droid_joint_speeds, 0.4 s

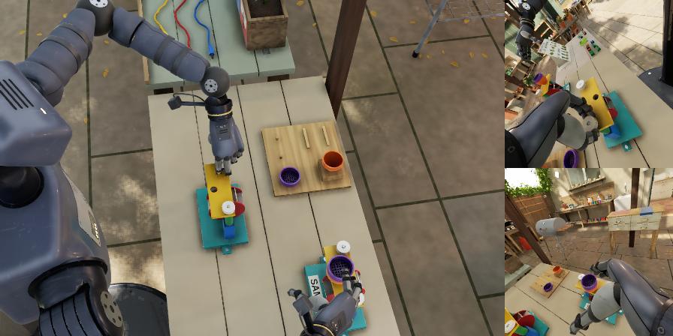R joints 16 80 -28 116 -84 27 -140, 499 -262 303, 7 76 -64, 100 -9 0, 96, tips 15 -12 123, 21 106 124, 4 106 125, -13 107 122, -28 104 102. L joints 78 52 -99 100 114 -53 -66, 453 155 175, 0 0 -100, 17 99 0, 21, tips 17 -28 124, 24 -63 125, 6 -65 125, -10 -41 58, -21 -40 52. Torso joints 791. Base. Camera 189 -553 1403, 23 46 -86, 91 -41 2

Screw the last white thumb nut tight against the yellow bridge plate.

[-0.01, 0.01, 0.00, 0.01, 0.00, -0.01, 0.00, 0.00, 0.000, 0.000, 0.000, 0.000, 0.000, 0.000, 0.000, 0.000, 0.000, 0.000, 0.000, 0.000, 0.000, 0.000, 0.000, 0.01, -0.57, 0.08, -0.60, 0.12, -1.23, -1.59, 0.93, 0.000, 0.000, 0.000, 0.000, 0.000, 0.000, 0.000, 0.000, 0.000, -0.001, -0.002, -0.002, -0.001, -0.003, -0.003, 0.001, 0.000, 0.000, 0.000]
